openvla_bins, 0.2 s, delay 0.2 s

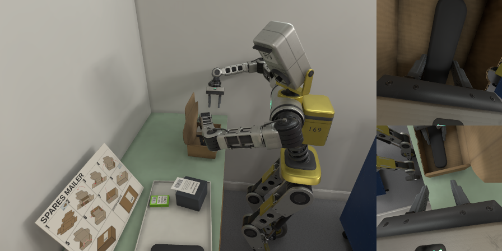R 166 -125 1501, -6 99 11, -97 -9 23, 49. L 115 111 1425, 10 73 68, 97 9 -24, 55. Base. Camera 1641, -5 -85 -52

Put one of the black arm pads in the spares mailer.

128 128 128 128 128 128 115 128 127 127 128 128 128 170 128 128 128
